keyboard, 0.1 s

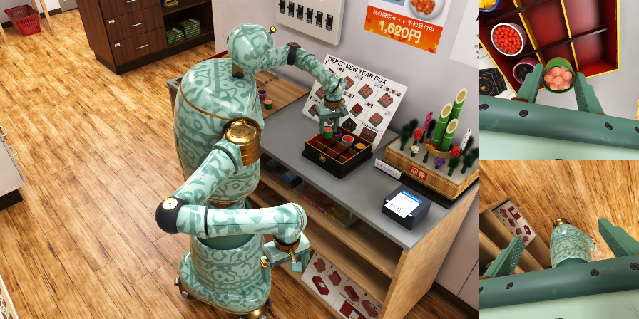R 91 954 648, 1 100 0, -91 1 -41, 110. L 334 1000 1361, -1 100 0, -99 -1 -17, 46. Base. Camera 1112, -2 65 76, 100 4 0

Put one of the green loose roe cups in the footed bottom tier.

L> f11 x5
